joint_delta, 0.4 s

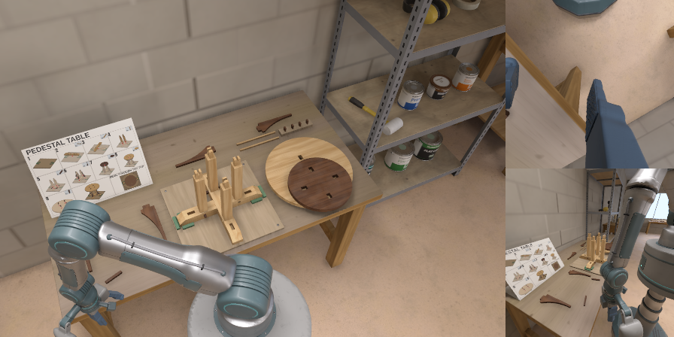R joints -55 61 106 10 17 8, 297 399 796, -8 -3 -100, -60 80 3, 80. Torso joints 314. Base. Camera -342 190 2247, 55 -29 -79, -44 -90 2

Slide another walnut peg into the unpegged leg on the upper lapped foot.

R591513540521240544500 B500500500
